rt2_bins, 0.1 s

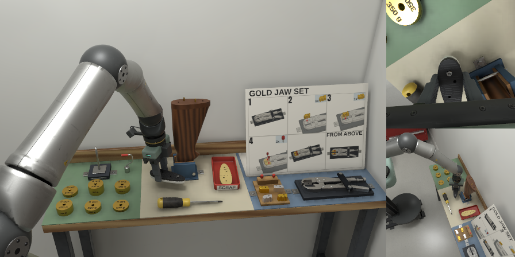R 577 -273 51, -5 -10 -99, 90 -44 0, 41. Camera -435 -286 821, 86 -8 -51, -10 -100 -1

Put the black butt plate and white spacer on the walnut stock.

0 127 129 146 128 128 128 184
